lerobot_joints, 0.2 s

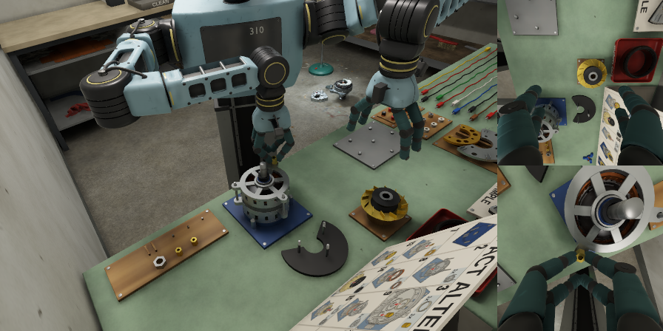R joints 90 13 -89 115 -89 91 10, 308 36 121, -1 0 -100, 5 -100 0, 6, tips 19 -10 130, 19 12 130, -19 5 128, -19 -4 128. L joints 130 58 -118 113 -69 89 79, 423 241 220, 0 0 -100, 87 49 0, 108, tips 19 62 132, 19 -62 131, -19 -62 131, -19 63 131. Torso joints 699. Base. Camera 917 -51 611, -76 3 -65, 11 99 -9
{"right_j1.pos": 90.1, "right_j2.pos": 12.8, "right_j3.pos": -89.2, "right_j4.pos": 115.0, "right_j5.pos": -89.4, "right_j6.pos": 90.6, "right_j7.pos": 9.5, "right_grip.pos": 5, "right_thumb_x.pos": 18.8, "right_thumb_y.pos": -10.3, "right_thumb_z.pos": 129.8, "right_index_x.pos": 18.6, "right_index_y.pos": 11.8, "right_index_z.pos": 130.4, "right_middle_x.pos": -18.6, "right_middle_y.pos": 5.1, "right_middle_z.pos": 127.8, "right_ring_x.pos": -18.6, "right_ring_y.pos": -4.2, "right_ring_z.pos": 127.7, "left_j1.pos": 130.4, "left_j2.pos": 58.1, "left_j3.pos": -117.6, "left_j4.pos": 113.5, "left_j5.pos": -68.6, "left_j6.pos": 89.5, "left_j7.pos": 79.4, "left_grip.pos": 97, "left_thumb_x.pos": 18.8, "left_thumb_y.pos": 62.0, "left_thumb_z.pos": 131.5, "left_index_x.pos": 18.6, "left_index_y.pos": -62.5, "left_index_z.pos": 131.4, "left_middle_x.pos": -18.6, "left_middle_y.pos": -62.3, "left_middle_z.pos": 131.1, "left_ring_x.pos": -18.6, "left_ring_y.pos": 62.5, "left_ring_z.pos": 131.1, "t1.pos": 699.1, "forward.pos": 0.0, "left.pos": 0.0, "turn_left.pos": 0.0}

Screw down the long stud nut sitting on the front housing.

{"right_j1.pos": 90.2, "right_j2.pos": 10.8, "right_j3.pos": -89.2, "right_j4.pos": 112.9, "right_j5.pos": -89.9, "right_j6.pos": 90.2, "right_j7.pos": 49.3, "right_grip.pos": 0, "right_thumb_x.pos": 18.8, "right_thumb_y.pos": 18.6, "right_thumb_z.pos": 110.7, "right_index_x.pos": 18.6, "right_index_y.pos": -31.1, "right_index_z.pos": 95.4, "right_middle_x.pos": -18.6, "right_middle_y.pos": -29.9, "right_middle_z.pos": 97.8, "right_ring_x.pos": -18.6, "right_ring_y.pos": 30.8, "right_ring_z.pos": 97.7, "left_j1.pos": 130.4, "left_j2.pos": 58.0, "left_j3.pos": -117.5, "left_j4.pos": 113.5, "left_j5.pos": -68.6, "left_j6.pos": 89.4, "left_j7.pos": 79.5, "left_grip.pos": 97, "left_thumb_x.pos": 18.8, "left_thumb_y.pos": 62.3, "left_thumb_z.pos": 131.4, "left_index_x.pos": 18.6, "left_index_y.pos": -62.9, "left_index_z.pos": 131.2, "left_middle_x.pos": -18.6, "left_middle_y.pos": -62.8, "left_middle_z.pos": 131.8, "left_ring_x.pos": -18.6, "left_ring_y.pos": 62.9, "left_ring_z.pos": 131.5, "t1.pos": 699.2, "forward.pos": 0.1, "left.pos": -0.2, "turn_left.pos": 0.0}
